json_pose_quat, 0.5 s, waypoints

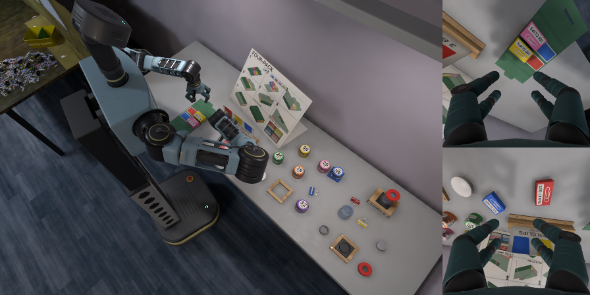R 380 -151 146, 33 1 -94, -30 95 -9, 53, tips 19 -35 131, 19 34 131, -19 34 131, -19 -34 131. L 353 149 150, 8 12 -99, -80 60 0, 53, tips 19 35 131, 19 -34 131, -19 -35 131, -19 35 131. Base. Camera 59 -713 1233, 19 45 -87, 85 -52 -8
{"right": {"position": [0.380, -0.151, 0.146], "rotation": [0.166, -0.156, 0.974, -0.020], "gripper": 0.053, "thumb": [0.019, -0.035, 0.131], "index": [0.019, 0.034, 0.131], "middle": [-0.019, 0.034, 0.131], "ring": [-0.019, -0.034, 0.131]}, "left": {"position": [0.353, 0.149, 0.150], "rotation": [0.063, -0.448, 0.891, 0.034], "gripper": 0.053, "thumb": [0.019, 0.035, 0.131], "index": [0.019, -0.034, 0.131], "middle": [-0.019, -0.035, 0.131], "ring": [-0.019, 0.035, 0.131]}, "base": [0.000, 0.000, 0.000]}

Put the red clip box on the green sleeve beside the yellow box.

{"right": {"position": [0.412, -0.241, 0.171], "rotation": [0.145, -0.406, 0.900, -0.068], "index": [0.019, 0.035, 0.131], "middle": [-0.019, 0.035, 0.131], "ring": [-0.019, -0.035, 0.131]}, "left": {"position": [0.344, -0.009, 0.094], "rotation": [0.068, -0.300, 0.951, -0.002], "index": [0.019, -0.035, 0.131]}}
